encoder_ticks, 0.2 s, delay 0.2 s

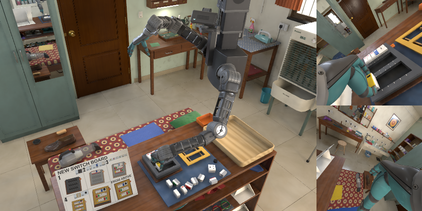R joints 123 8 -90 68 -93 88 -120, 586 39 688, 0 0 -100, 100 0 0, 96, tips 15 -12 123, 21 106 124, 4 106 125, -13 107 122. L joints 18 36 2 64 67 -84 -85, 509 463 114, -1 5 -100, -41 91 5, 25, tips 15 -18 124, 15 -73 125, 7 -45 63, -10 -43 55. Torso joints 540. Base. Camera 648 1582 1380, -10 -81 -58, -99 12 0
3448,2143,1027,2824,984,3052,682,96,15,-12,123,21,106,124,4,106,125,-13,107,122,2257,2455,2071,2775,2807,1097,1079,25,15,-18,124,15,-73,125,7,-45,63,-10,-43,55,540,0,0,2048

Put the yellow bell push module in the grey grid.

3448,2143,1027,2824,984,3052,682,96,15,-12,123,21,106,124,4,106,125,-13,107,122,2272,2446,2034,2760,2762,1117,1094,10,17,-39,119,17,-53,120,7,-45,63,-10,-43,55,540,0,0,2048
